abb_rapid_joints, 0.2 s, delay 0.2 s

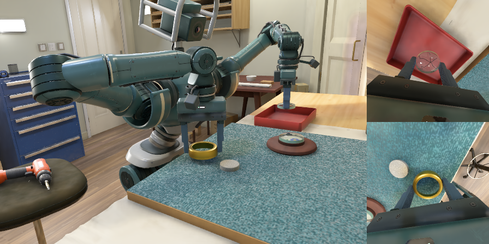R joints 145 66 -122 132 -63 91 -65, 303 -255 54, 0 -1 -100, -81 -58 0, 71. L joints 144 49 -123 123 123 -83 82, 345 197 70, 0 0 -100, 35 -94 0, 58. Torso joints 264. Base. Camera 671 -759 314, -62 73 -30, 77 63 -6
T_ROB_R: MoveAbsJ [144.8,66.2,-122.2,132.5,-62.5,91.3,-65.3], vmax, fine, tool0;
T_ROB_R: g_MoveTo 70.6;
T_ROB_L: MoveAbsJ [143.6,48.6,-123.1,122.6,123.4,-82.5,81.8], vmax, fine, tool0;
T_ROB_L: g_MoveTo 58.4;
Set_torso [263.6];
Set_base [0.0,0.0,0.0];

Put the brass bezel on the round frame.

T_ROB_R: MoveAbsJ [143.2,54.3,-118.8,123.5,-57.0,89.1,-64.7], vmax, fine, tool0;
T_ROB_R: g_MoveTo 60.9;
T_ROB_L: MoveAbsJ [143.7,48.6,-123.0,122.6,123.5,-82.6,81.8], vmax, fine, tool0;
T_ROB_L: g_MoveTo 53.5;
Set_torso [262.8];
Set_base [-0.2,0.1,0.0];
